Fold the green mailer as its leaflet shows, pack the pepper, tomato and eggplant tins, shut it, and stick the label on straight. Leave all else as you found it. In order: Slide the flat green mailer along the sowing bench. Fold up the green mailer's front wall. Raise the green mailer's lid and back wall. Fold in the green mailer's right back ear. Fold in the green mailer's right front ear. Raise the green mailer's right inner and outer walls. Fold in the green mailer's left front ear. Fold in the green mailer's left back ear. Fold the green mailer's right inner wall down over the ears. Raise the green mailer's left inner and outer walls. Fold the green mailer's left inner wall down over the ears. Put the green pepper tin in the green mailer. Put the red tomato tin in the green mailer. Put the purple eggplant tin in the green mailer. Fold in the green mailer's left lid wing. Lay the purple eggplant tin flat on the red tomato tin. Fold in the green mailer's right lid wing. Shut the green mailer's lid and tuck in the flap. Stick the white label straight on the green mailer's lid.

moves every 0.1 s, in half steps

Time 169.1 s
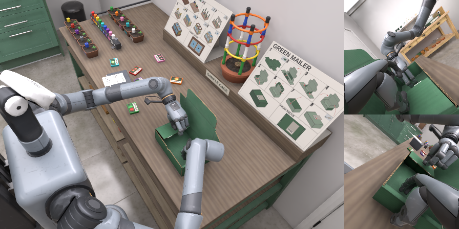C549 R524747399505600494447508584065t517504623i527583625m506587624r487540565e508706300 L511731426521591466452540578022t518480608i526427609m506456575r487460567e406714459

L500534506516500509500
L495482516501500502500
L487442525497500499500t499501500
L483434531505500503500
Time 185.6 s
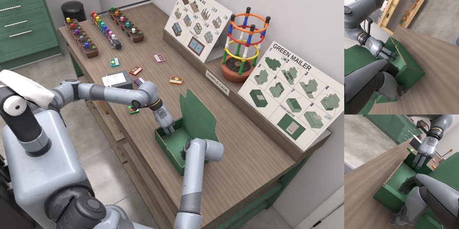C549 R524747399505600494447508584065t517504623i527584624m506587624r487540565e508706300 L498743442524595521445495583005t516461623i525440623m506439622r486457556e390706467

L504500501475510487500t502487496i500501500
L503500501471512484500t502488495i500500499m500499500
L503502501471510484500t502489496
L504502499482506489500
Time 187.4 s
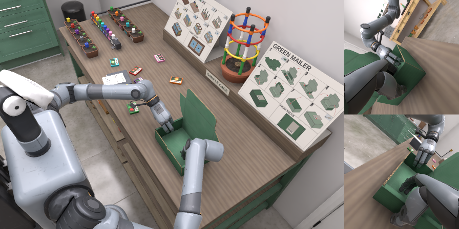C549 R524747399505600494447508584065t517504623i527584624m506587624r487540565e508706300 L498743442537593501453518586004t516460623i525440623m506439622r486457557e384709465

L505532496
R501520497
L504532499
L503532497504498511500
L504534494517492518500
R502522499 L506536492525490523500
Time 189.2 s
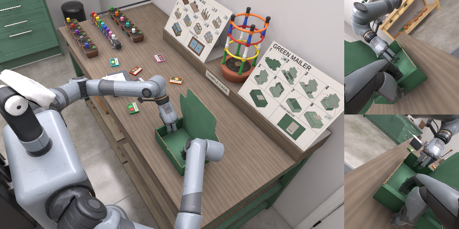C549 R524747399505600494447508584065t517504623i527584624m506587624r487540565e508706300 L499741442506599508447497584014t515467623i525437623m506436622r486458555e399704468

Lt502515499i501489501m500489502r500503506
Lt502513500i501492501m500493502r500503507
Lt501505501i500498501r500501506
R501516497 L501500502t500503501i500498501m500498501r500500505
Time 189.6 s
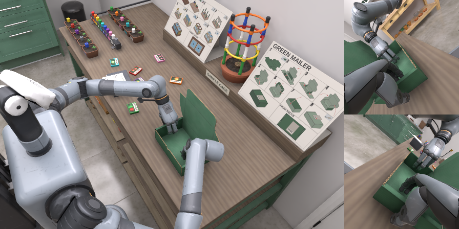C549 R524747399505600494447508584065t517504623i527584624m506587624r487540565e508706300 L499741442506599508447497584036t517480623i526427625m506427624r487460563e399703468

R505488490493502498500t500500501i500504501m500502501r500500501 L498482507497500503500t500507500i501492500m500492500r500499504
R509456484493506498500t500497501i501507501m500505501 L496462514493500504500t500512500i501487500m500487500
R511424483497504499500t500496500i501507500m500505500 L495450516492500507500t500516500i502484500m500484500
R509414482500502500500i501505500 L492446513492498507500t500515500i501486500m500486500
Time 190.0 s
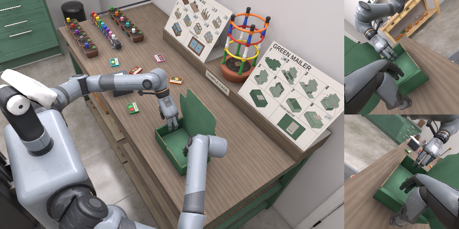C549 R526736396505600492449510585075t517501624i528592625m506593625r487540566e510703298 L498733444502600503446498584066t517494624i527411625m506411625r487460566e399701469

R512414479503502501500t500498500 L490446514492494507500
R516422473503506503500m500501500 L490450514493486504500
R526446457505518509500 L483468518497476503500
R533470442506528513500 L472490524499470503500
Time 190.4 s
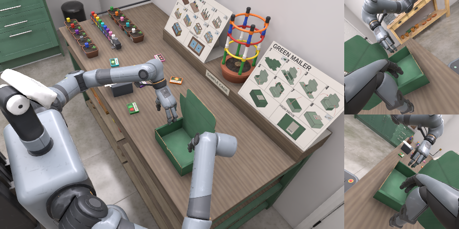C549 R530722388501600495457505590078t517499624i528594625m506594625r487540566e511697293 L494724448499600500436500576079t516501623i528406625m506405624r487460567e397697471

R538484437508532512500 L465502529500466500500
R538488437508532512500 L462510530500464500500
R538490437507534515500 L460514532500464500500
R538490437507534515500 L461514534500466500500
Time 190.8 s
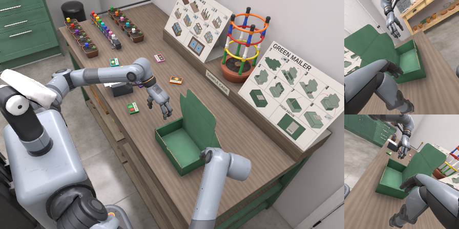C549 R538719375490600502481496598078t517499624i528594625m506594625r487540566e506697279 L486726455500600499418500557079t516501623i528406625m506405624r487460567e383696472

R538490437508532512500 L460514532500466500500
R538490437508532512500e472490448 L458514533500464500500
R538490437506532513500e473488450 L458514533501464502500e436478492
R538490437507532515500e470490455 L459514535501464502500
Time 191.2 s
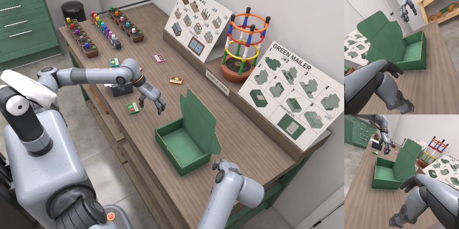C549 R546717361483598511506489599078t517499624i528594625m506594625r487540566e500695268 L477729462500600499406500533079t516501623i528406625m506405624r487460567e369693470

R538492437509532514500 L461514534500466500500
R535492442506532513500 L460514532500466500500
R521496463504520507500 L458514533500466500500
L458514533500466500500
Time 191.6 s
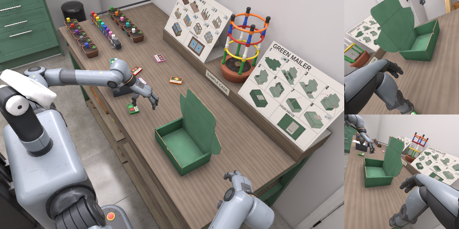C549 R551715352479596520524486596078t517499624i528594625m506594625r487540566e494694261 L469731469501600499400501508079t516501623i528406625m506405624r487460567e357689467

R500500500 L459516535501464502500
L459516535501464502500
L458514533500464500500
L458514531500466500500
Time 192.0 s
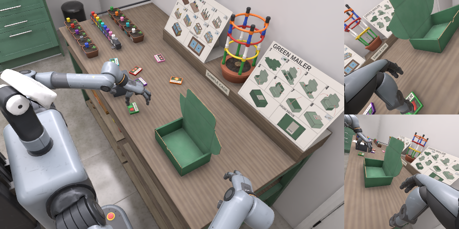C549 R551715352479596520524486596078t517499624i528594625m506594625r487540566e494694261 L460734476501600499402501481079t516501623i528406625m506405624r487460567e348690461

L458514533501466502500
L462514532501468502500
L477510518501480502500
hold
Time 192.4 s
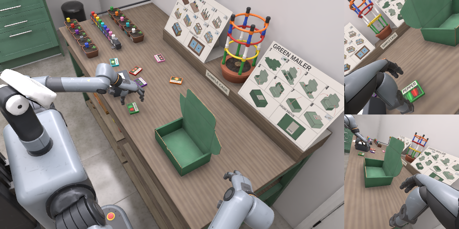C549 R551715352479596520524486596078t517499624i528594625m506594625r487540566e494694261 L453737481500600499407500463079t516501623i528406625m506405624r487460567e342692456

hold
L500500500500500500500
hold
L500504500t500497500i500503500m500503500
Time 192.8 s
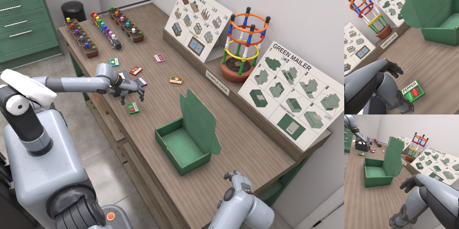C549 R551715352479596520524486596078t517499624i528594625m506594625r487540566e494694261 L454737481500600499407500463079t516501623i528406625m506405624r487460567e342692456

L502532499t500491500i499508500m500509500
L504560501t500488500i499512500m500512500
L503564501t500488500i499512500m500512500
L502554499t500489500i499512500m500512500
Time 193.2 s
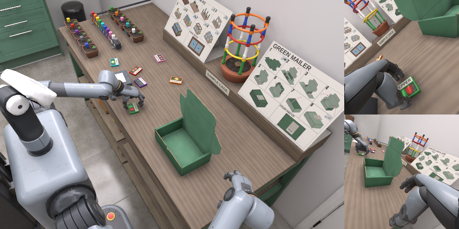C549 R551715352479596520524486596078t517499624i528594625m506594625r487540566e494694261 L454748481500600499407500463053t517489624i527419625m506419624r487460567e343696455

L499532498t500490500i499506500m500510500
Lt500503500i500505500m500505500
Lt501497500m500501500
Lt502485498i499508499m500507498r500500498
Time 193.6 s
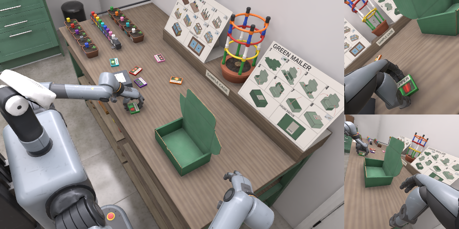C549 R551715352479596520524486596078t517499624i528594625m506594625r487540566e494694261 L455749481501600499407500463046t515488624i526425625m506425624r487460566e344697455

Lt503471495i499512498m500511497r500500497
Lt504468493i499514497m500512496r500500497
Lt504467492i499517496m500516495r500500497
Lr500500497
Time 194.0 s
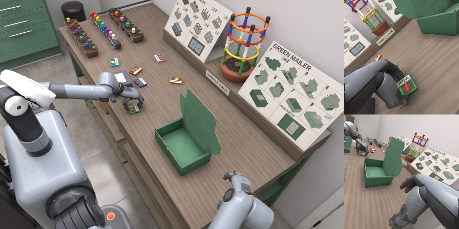C549 R551715352479596520524486596078t517499624i528594625m506594625r487540566e494694261 L454749481501600499407500463042t516485623i526426625m506426624r487460562e343697455

Lt504469493m500515496r500500497
Lt503470493i499515497m500514496r500500497
Lt503473494i499514497m500513496
Lt503475495i499512498m500511497r500499497
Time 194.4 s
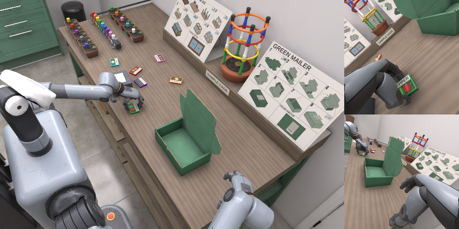C549 R551715352479596520524486596078t517499624i528594625m506594625r487540566e494694261 L454749481500600499407500463042t516485623i526427624m506427624r487459559e343697455

L498506501t503478496i499511498m500510497
L498476501t503479497m500510498
L501438497t502480497i499510498m500509498r500499499
L509414484502504499500
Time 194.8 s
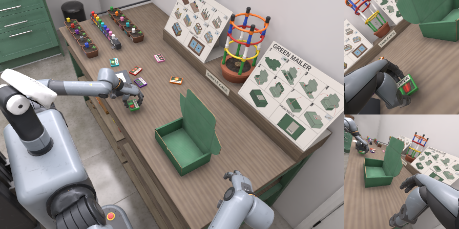C549 R551715352479596519524486596078t517499624i528594625m506594625r487540566e494694261 L455740481500600499407500463043t516486623i526426625m506426625r487458557e343695456

L517418469500506500500t502480497r500499499
L529436450500510500500t502479496m500510497
L543454433500512500500
L549472420500516500500
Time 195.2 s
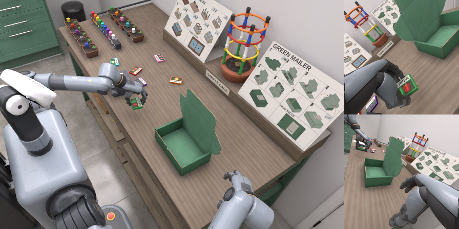C549 R551715352479596519524486596078t517499624i528594625m506594625r487540566e494694261 L462728468500600500404500471043t516486623i526426625m506426625r486457556e347690461

L551484415500516500500t502477496i499512498m500511497
L546490423500514500500t502476496
L539492434500512500500
L536494439498512501500e559570501
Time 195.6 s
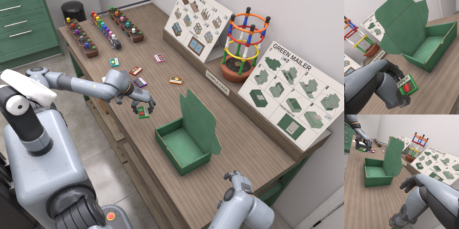C549 R551715352479596519524486596078t517499624i528594625m506594625r487540566e494694261 L471726453500600500402500480042t516485623i526426625m506426625r486457556e358690467

L541494433498510501500e579622477
L550494422t502478496i499511498e591598482
L556494417500496500500e598550496
L560498416500488500500
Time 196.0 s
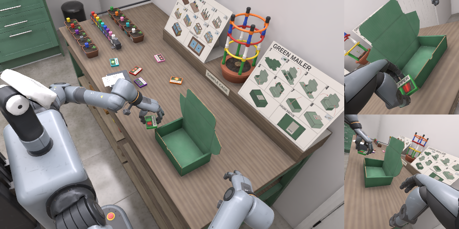C549 R551715352479596519524486596078t517499624i528594625m506594625r487540566e494694261 L482725436500600499402500481042t516486623i526426625m506426625r486457556e377709464

L560500416500478500500
L563502417500472500500
L568504426500470500500
L576508438500470500500
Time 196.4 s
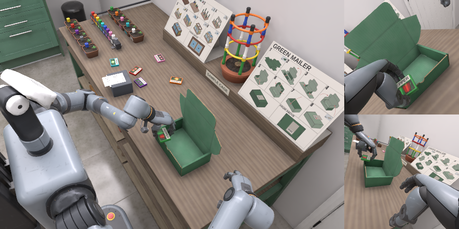C549 R551715352479596519524486596078t517499624i528594625m506594625r487540566e494694261 L496725420500600499408500461042t516486623i526426625m506426625r486457556e403714460

L582512462499474498500
L582516485499482498500
L565534499500488500500
L544556504500494500500
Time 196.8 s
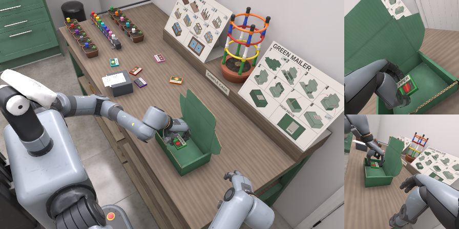C549 R551715352479596519524486596078t517499624i528594625m506594625r487540566e494694261 L512731416500600499414499449042t516486623i526426625m506426625r486457556e420715452

L523570507499496498500
L508576506
L501568504
L499550503e484508501
